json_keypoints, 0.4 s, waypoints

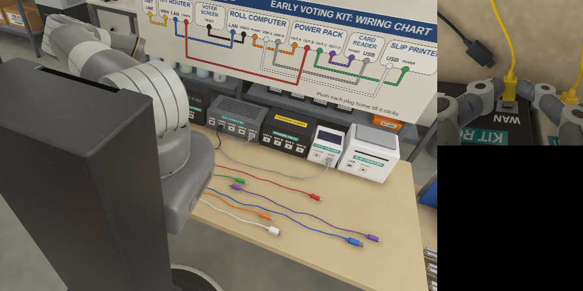R 624 422 54, 10 -1 -99, -6 100 -2, 10, tips 0 -18 175, 30 95 177, 0 16 178, -30 95 176. Base. Camera -259 -245 775, 71 25 -66, 38 -92 6
{"arm": {"points": [611.3, 423.3, 173.1, 624.5, 406.4, 54.1, 622.8, 436.7, 53.5], "thumb": [0.0, -17.8, 175.5], "index": [30.3, 94.6, 176.6], "middle": [0.0, 15.8, 177.6], "ring": [-30.3, 94.8, 175.7]}, "base": [0.0, 0.0, 0.000]}

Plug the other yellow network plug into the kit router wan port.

{"arm": {"points": [615.9, 423.8, 172.6, 628.8, 411.7, 53.5, 627.6, 431.7, 53.0], "thumb": [0.0, -6.4, 171.3], "index": [30.3, 95.4, 176.4], "middle": [0.0, -1.9, 170.2], "ring": [-30.3, 94.8, 175.6]}, "base": [0.2, 0.0, -0.001]}
